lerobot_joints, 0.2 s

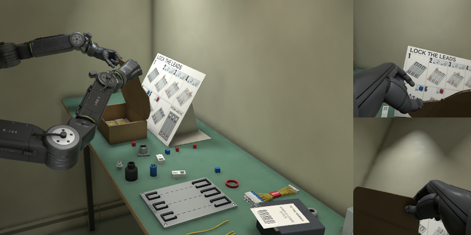R joints 73 23 -62 87 13 -25 81, 683 42 260, 55 70 -46, 63 1 77, 0, tips 15 38 104, 14 47 105, 6 37 55, -8 33 50, -18 33 45. L joints 99 54 -89 66 116 -40 39, 700 294 230, 25 -78 -57, -95 -30 0, 18, tips 12 -18 104, 13 -60 105, 5 -37 62, -8 -34 55, -18 -33 50. Torso joints 584. Base. Camera 236 -1198 593, 42 83 -36, 90 -44 3
{"right_j1.pos": 73.1, "right_j2.pos": 23.3, "right_j3.pos": -61.6, "right_j4.pos": 86.7, "right_j5.pos": 12.6, "right_j6.pos": -25.1, "right_j7.pos": 80.9, "right_grip.pos": 0, "right_thumb_x.pos": 15.1, "right_thumb_y.pos": 37.8, "right_thumb_z.pos": 103.8, "right_index_x.pos": 13.5, "right_index_y.pos": 47.4, "right_index_z.pos": 104.8, "right_middle_x.pos": 5.6, "right_middle_y.pos": 36.8, "right_middle_z.pos": 54.7, "right_ring_x.pos": -7.9, "right_ring_y.pos": 33.4, "right_ring_z.pos": 49.8, "right_little_x.pos": -17.7, "right_little_y.pos": 33.2, "right_little_z.pos": 44.9, "left_j1.pos": 98.6, "left_j2.pos": 53.9, "left_j3.pos": -88.9, "left_j4.pos": 66.0, "left_j5.pos": 116.3, "left_j6.pos": -40.1, "left_j7.pos": 39.2, "left_grip.pos": 23, "left_thumb_x.pos": 12.1, "left_thumb_y.pos": -17.6, "left_thumb_z.pos": 104.3, "left_index_x.pos": 12.5, "left_index_y.pos": -60.5, "left_index_z.pos": 105.1, "left_middle_x.pos": 5.5, "left_middle_y.pos": -36.8, "left_middle_z.pos": 62.0, "left_ring_x.pos": -8.5, "left_ring_y.pos": -33.8, "left_ring_z.pos": 55.4, "left_little_x.pos": -18.1, "left_little_y.pos": -32.7, "left_little_z.pos": 50.2, "t1.pos": 583.8, "forward.pos": 0.0, "left.pos": 0.0, "turn_left.pos": 0.0}

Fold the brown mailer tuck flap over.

{"right_j1.pos": 63.3, "right_j2.pos": 21.1, "right_j3.pos": -53.9, "right_j4.pos": 89.3, "right_j5.pos": -2.6, "right_j6.pos": -20.2, "right_j7.pos": 80.4, "right_grip.pos": 0, "right_thumb_x.pos": 16.5, "right_thumb_y.pos": 65.7, "right_thumb_z.pos": 87.8, "right_index_x.pos": 20.3, "right_index_y.pos": 19.0, "right_index_z.pos": 87.6, "right_middle_x.pos": 5.5, "right_middle_y.pos": 36.7, "right_middle_z.pos": 54.1, "right_ring_x.pos": -8.0, "right_ring_y.pos": 33.5, "right_ring_z.pos": 48.5, "right_little_x.pos": -17.7, "right_little_y.pos": 34.2, "right_little_z.pos": 43.5, "left_j1.pos": 95.3, "left_j2.pos": 52.3, "left_j3.pos": -87.0, "left_j4.pos": 62.6, "left_j5.pos": 119.0, "left_j6.pos": -37.8, "left_j7.pos": 37.1, "left_grip.pos": 23, "left_thumb_x.pos": 12.2, "left_thumb_y.pos": -17.6, "left_thumb_z.pos": 104.3, "left_index_x.pos": 12.3, "left_index_y.pos": -61.0, "left_index_z.pos": 104.9, "left_middle_x.pos": 5.5, "left_middle_y.pos": -36.8, "left_middle_z.pos": 62.1, "left_ring_x.pos": -8.5, "left_ring_y.pos": -33.8, "left_ring_z.pos": 55.5, "left_little_x.pos": -17.9, "left_little_y.pos": -32.7, "left_little_z.pos": 50.2, "t1.pos": 583.7, "forward.pos": -0.1, "left.pos": 0.1, "turn_left.pos": 0.0}
